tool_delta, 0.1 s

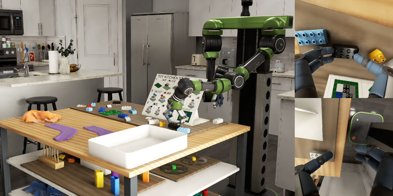R 443 455 2218, 0 100 0, 52 0 86, 50, tips 0 -34 131, 12 33 132, -12 33 132. L 155 500 1959, 0 100 0, -80 0 60, 44, tips 0 31 129, 12 -30 131, -12 -30 131. Base. Camera 1410, 0 18 98, 100 0 0

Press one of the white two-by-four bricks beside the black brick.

R500500500500500500501t500500500i500500499m500500499 L501500480500500500485t500490496i500508498m500508498 B500500500
